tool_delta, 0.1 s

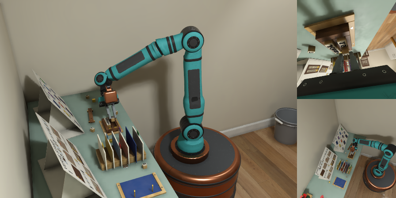R -206 895 1347, 26 69 -68, 93 0 36, 19. Camera 960, 0 50 86, 100 1 0

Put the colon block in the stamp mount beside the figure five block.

R502499501500500500481
